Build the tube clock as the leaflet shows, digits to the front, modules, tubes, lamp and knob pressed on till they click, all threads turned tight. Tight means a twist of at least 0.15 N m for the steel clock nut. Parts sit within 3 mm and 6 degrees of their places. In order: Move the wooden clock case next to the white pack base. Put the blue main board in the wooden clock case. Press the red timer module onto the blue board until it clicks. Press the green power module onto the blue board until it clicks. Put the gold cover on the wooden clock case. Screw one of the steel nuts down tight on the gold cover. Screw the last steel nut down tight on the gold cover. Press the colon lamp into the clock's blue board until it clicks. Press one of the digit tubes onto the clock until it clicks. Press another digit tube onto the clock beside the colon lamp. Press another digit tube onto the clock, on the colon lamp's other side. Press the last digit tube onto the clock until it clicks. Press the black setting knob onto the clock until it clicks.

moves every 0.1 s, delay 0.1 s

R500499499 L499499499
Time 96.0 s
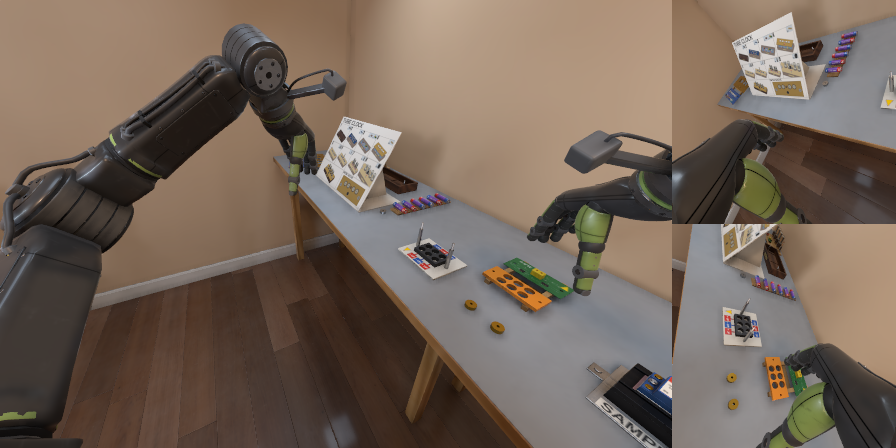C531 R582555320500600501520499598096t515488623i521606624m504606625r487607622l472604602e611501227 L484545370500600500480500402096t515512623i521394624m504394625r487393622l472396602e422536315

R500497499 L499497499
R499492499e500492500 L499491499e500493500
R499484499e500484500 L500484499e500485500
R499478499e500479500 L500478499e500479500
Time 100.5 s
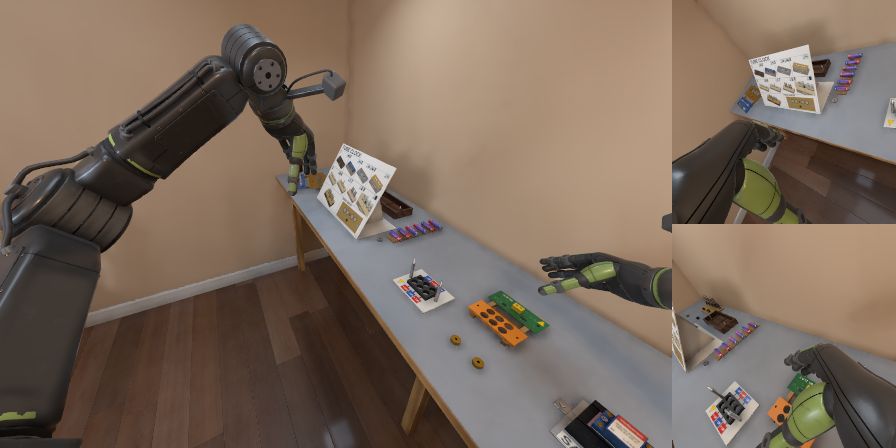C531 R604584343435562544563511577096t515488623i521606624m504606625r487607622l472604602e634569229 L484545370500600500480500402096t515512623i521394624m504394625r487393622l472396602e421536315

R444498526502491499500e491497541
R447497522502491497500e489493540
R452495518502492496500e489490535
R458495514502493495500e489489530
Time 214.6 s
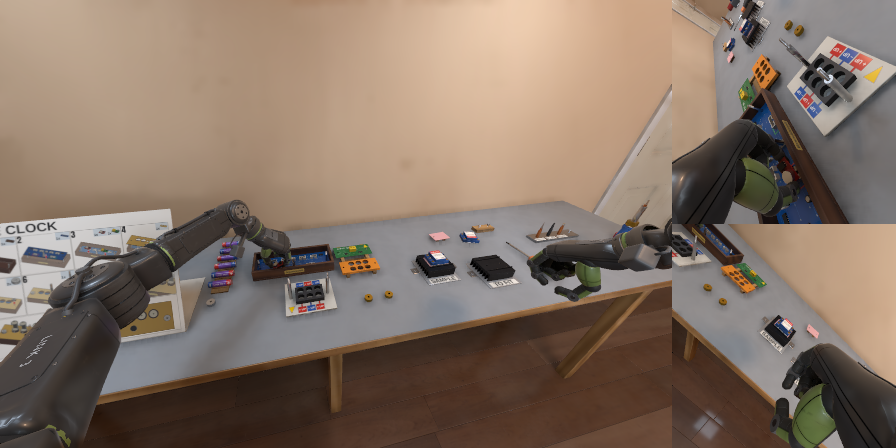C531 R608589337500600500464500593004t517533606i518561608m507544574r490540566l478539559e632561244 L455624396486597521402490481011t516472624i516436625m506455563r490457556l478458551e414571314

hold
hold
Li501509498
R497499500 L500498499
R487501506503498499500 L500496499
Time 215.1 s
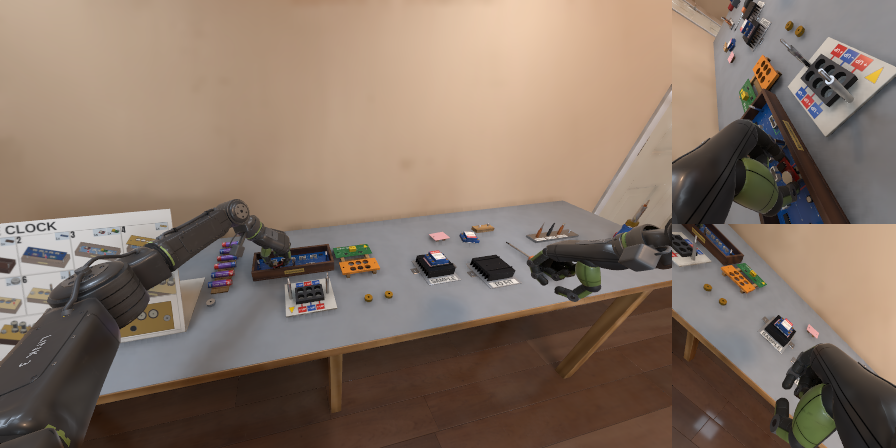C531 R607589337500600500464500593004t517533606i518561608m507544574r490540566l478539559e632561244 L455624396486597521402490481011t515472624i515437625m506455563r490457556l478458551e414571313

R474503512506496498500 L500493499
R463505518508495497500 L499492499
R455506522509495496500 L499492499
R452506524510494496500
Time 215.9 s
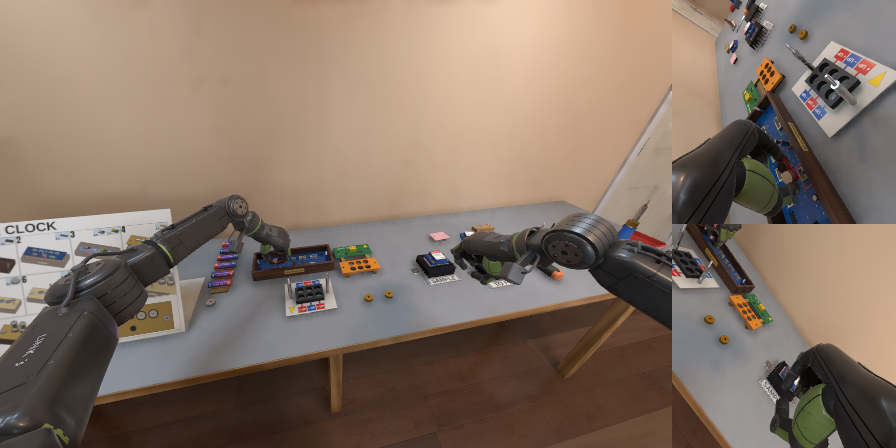C531 R574594355508597524450483585004t517533606i518561608m507544574r490540566l478539559e625565260 L455621395486597521402490481011t515472624i515437625m506455563r490457556l478458551e413570313

R452507524511493496500
R453507524511494496500
R453507524510494496500
R453507524510494496500
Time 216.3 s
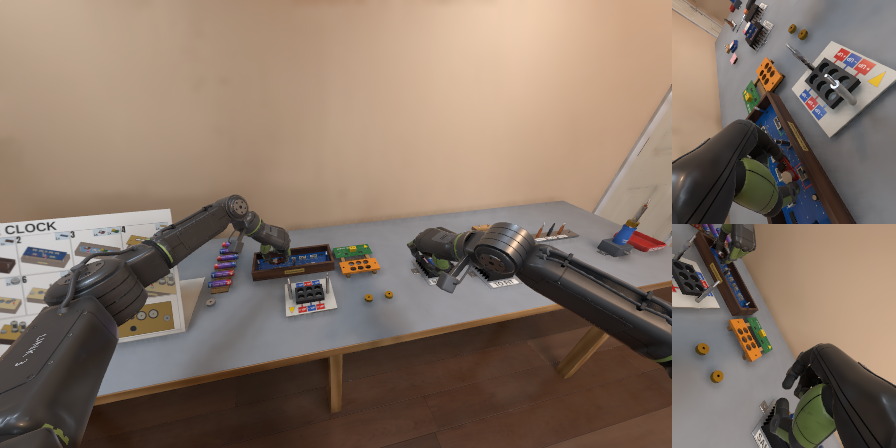C531 R553597367511591540441474576004t517533606i518561608m507544574r490540566l478539559e615570273 L455621395486597521402490481011t515471624i515437625m506455563r490457556l478458551e413570313

R453507524511494496500e468510526
R454507523511494496500e466510524
R454507524511494496500e463510523
R454507524511494496500
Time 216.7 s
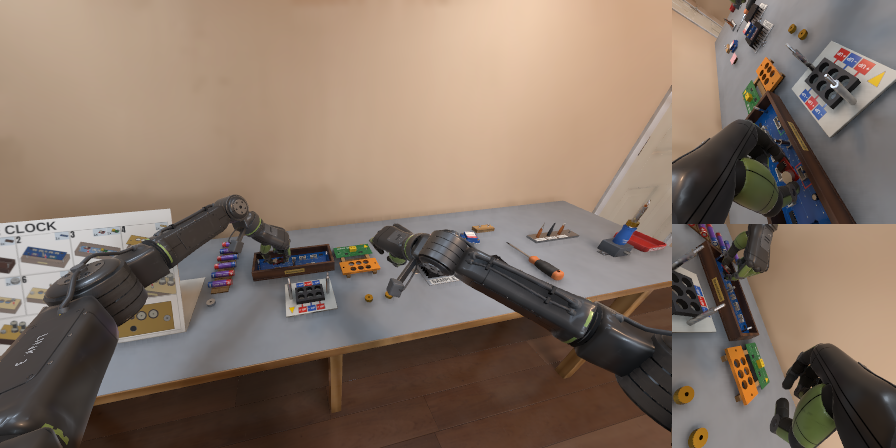C531 R532601379512583554432467566004t517533606i518561608m507544574r490540566l478539559e601574284 L455621395486597521402490481011t515471624i515437625m506455563r490457556l478458551e414570313

R454507524511493496500
R454507524511493496500
R455507524510494496500
R457506523510495496500
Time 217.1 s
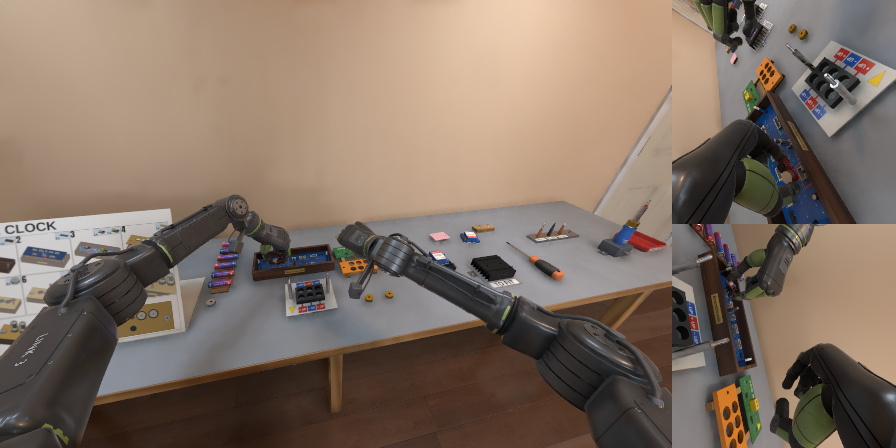C531 R511604390511573567424463553004t517533606i518561608m507544574r490540566l478539559e583578292 L455621395486597521402490481011t515471624i515437625m506455563r490457556l478458551e414570313

R462506521509495497500
R472505516507496498500e464497506
R482502510506497498500e475493505
R493499504
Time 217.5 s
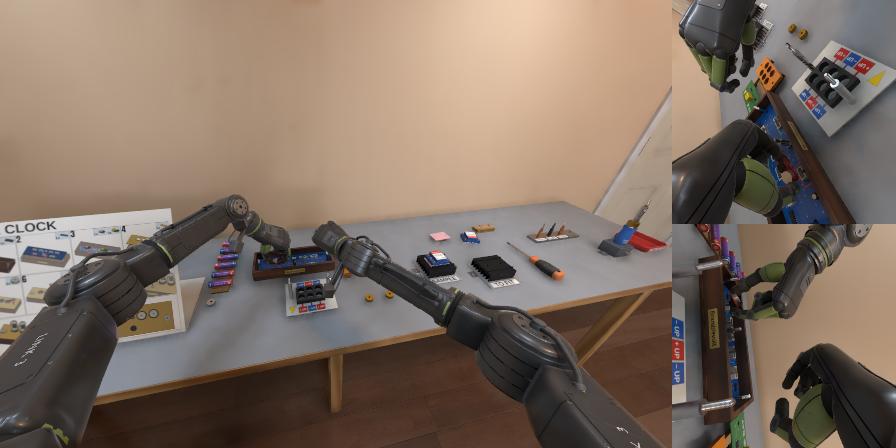C531 R496606399509564576419461543004t517533606i518561608m507544574r490540566l478539559e565579296 L456621395486597521402491481011t515471624i515437625m506455563r490457556l478458551e414569313

R499499500
hold
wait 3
R502498499
hold
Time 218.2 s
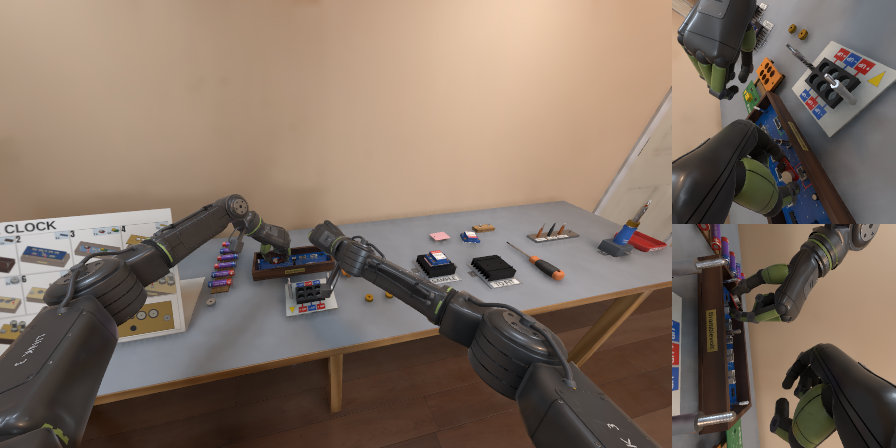C531 R494606400509563577418461542004t517533606i518561608m507544574r490540566l478539559e561578297 L455621395486597521402491481011t515471624i515437625m506455563r490457556l478458551e414569313

Lt501491498i501510497
hold
hold
L499500497505502499500
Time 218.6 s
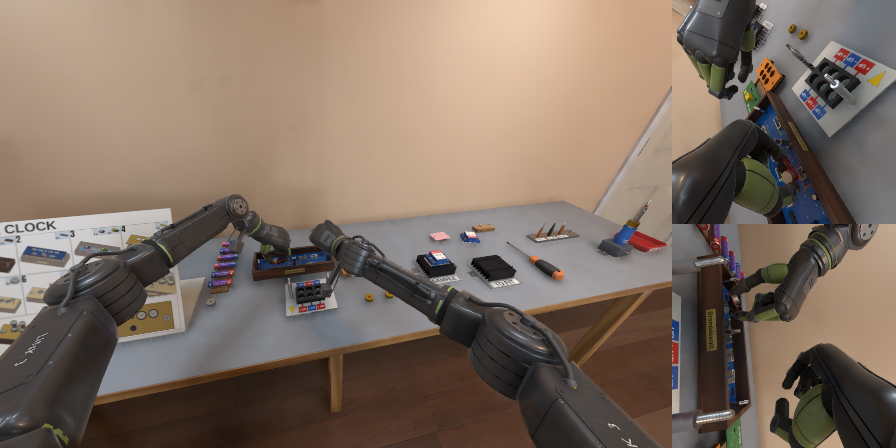C531 R494606400509563577418461542004t517533606i518561608m507544574r490540566l478539559e562578297 L455621395486597521402491481011t515472624i515437625m506455563r490457556l478458551e414569313

L497502496509504498500
L496503496508503498500
L498503497505502499500
L500503498
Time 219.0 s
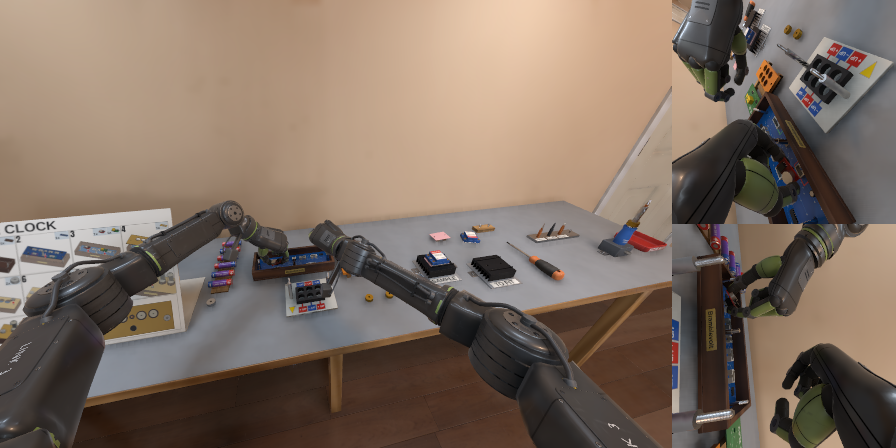C531 R495606400509563577418461542004t517533606i518561608m507544574r490540566l478539559e562578297 L454622395489595530402494484011t515472624i515437625m506455563r490457556l478458551e409572310

L501503499
L501502499
hold
hold
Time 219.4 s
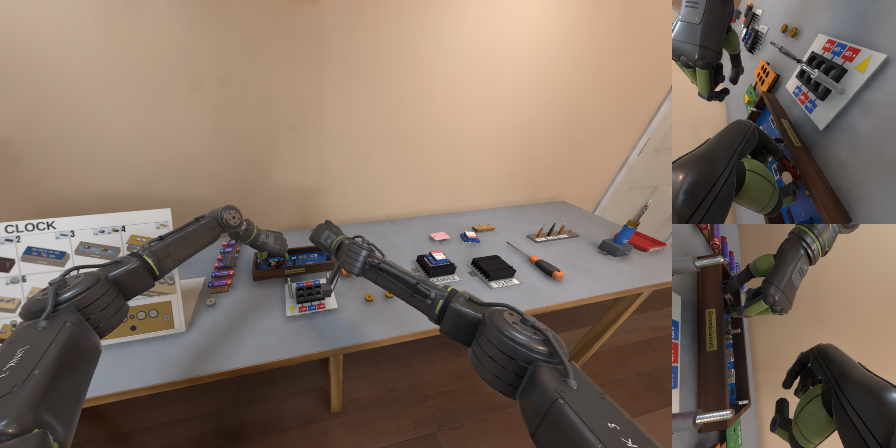C531 R495606400509563577418461542004t517533606i518561608m507544574r490540566l478539559e562578297 L454624395490594532401495485011t515472624i515437625m506455563r490457556l478458551e408573309

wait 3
L501499499
hold
L501500499
hold
L501500498
hold
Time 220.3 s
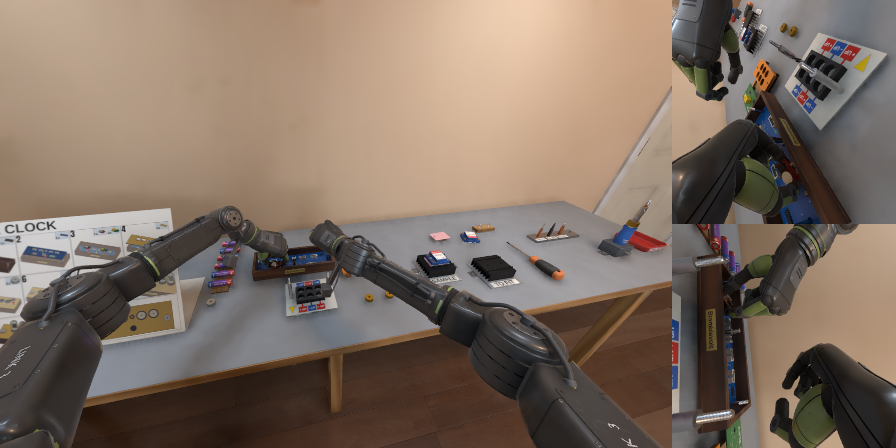C531 R495606400509563577418461542004t517533606i518561608m507544574r490540566l478539559e562578297 L454624395490594532401495484011t515472624i515437625m506455563r490457556l478458551e408573309

L500500499
hold
L501500499
hold
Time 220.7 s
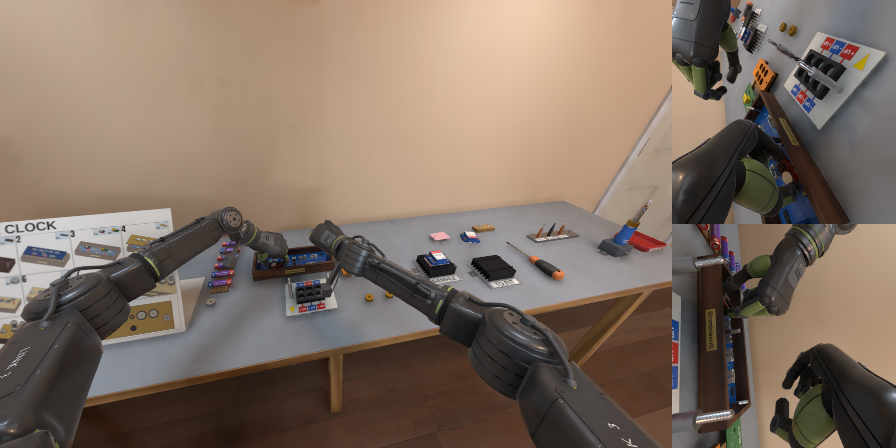C531 R495606400509563577418461542004t517533606i518561608m507544574r490540566l478539559e562578297 L454625395490594532401495484011t515472624i515437625m506455563r490457556l478458551e408573309

L501500498
hold
hold
L501499499
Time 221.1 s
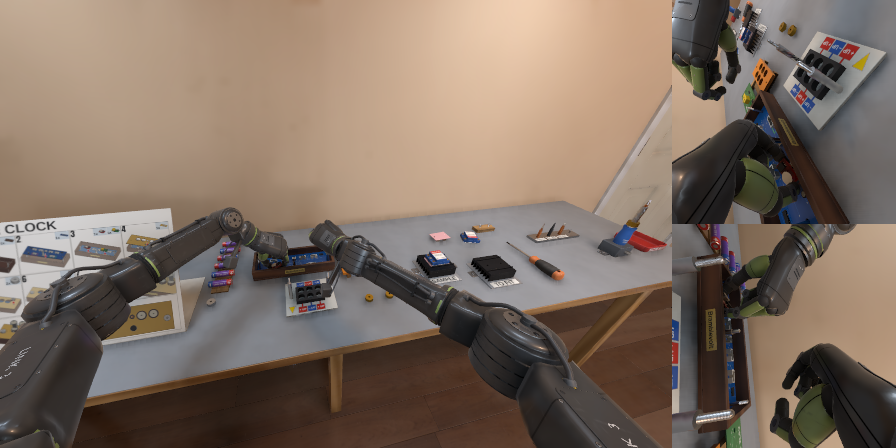C531 R495606400509563577418461542004t517533606i518561608m507544574r490540566l478539559e562578297 L454625395490594532401495484011t515472624i515437625m506455563r490457556l478458551e408573309

hold
hold
hold
hold
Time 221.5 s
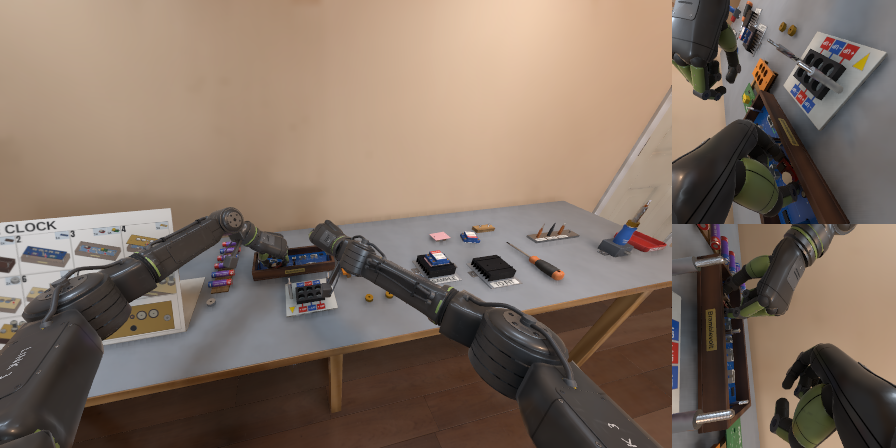C531 R495606400509563577418461542004t517533606i518561608m507544574r490540566l478539559e562578297 L454625395490594532401495484011t515472624i515437625m506455563r490457556l478458551e408573309

hold
Lt500494499i501506499
L501498499t500499500i500501500
L502497499t500501500i500499500
L503497499t500499500
Lt500499500i500501500
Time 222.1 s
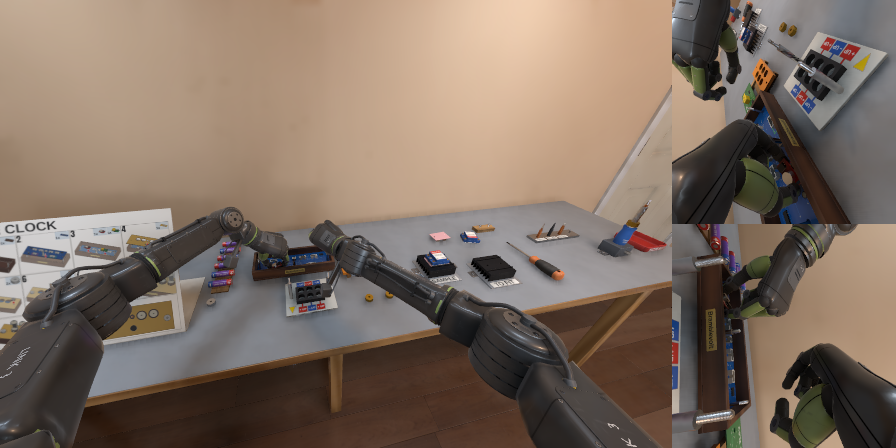C531 R495606400509563577418461542004t517533606i518561608m507544574r490540566l478539559e562578297 L455625395490594532401495485013t515474624i515436625m506455563r490457556l478458551e409573309

L502498499
hold
Li500502499
Lt500498499
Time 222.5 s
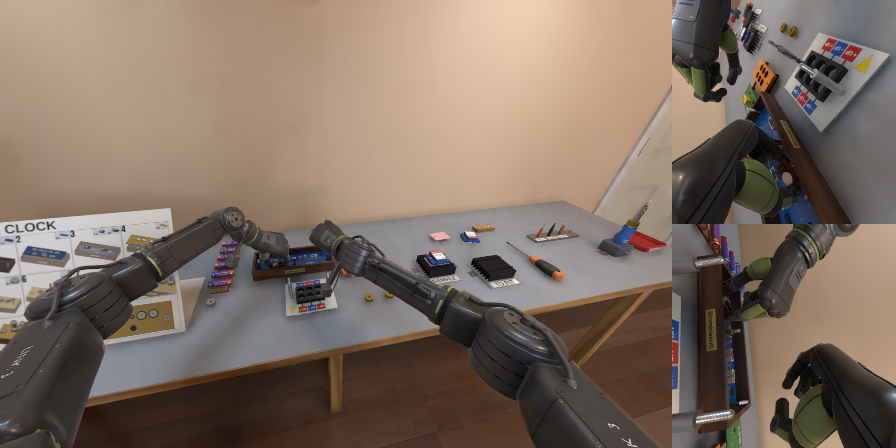C531 R494606400509563577418461542004t517533606i518561608m507544574r490540566l478539559e562578297 L455625395490594532401495485013t515474624i515436625m506455563r490457556l478458551e409573310

L499498498500499500500
L498498498
L498499498t500498499
L499499498500500502500t500499500i500499500m500501511r500502510l501503508
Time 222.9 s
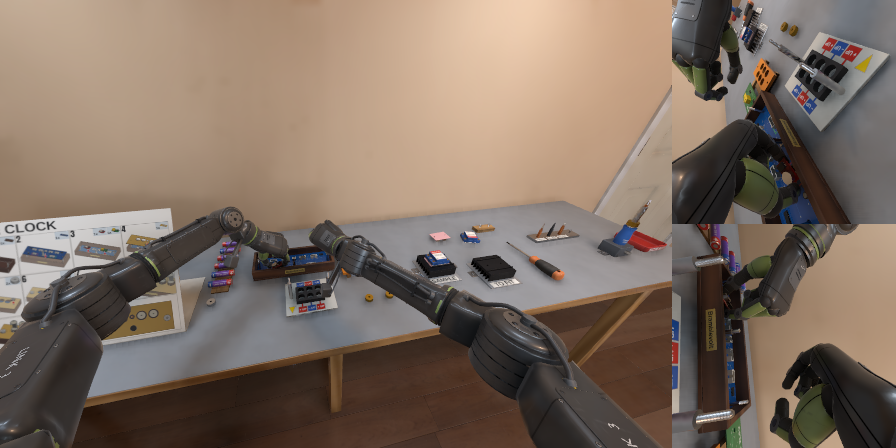C531 R495606400509563577418461542004t517533606i518561608m507544574r490540566l478539559e562578297 L454625395490594532401495484013t515473624i515436625m506455563r490457556l478458551e408573309

L500499499499500504500t500495499i500503499r500502509
L502499499499500506500t500491498i501508498m500501506r500501505l501501505
L503499499499500507500t501490498i502510498m500500497r500500497l500499498
L503499499499500508500m500500497r500500497l501500497
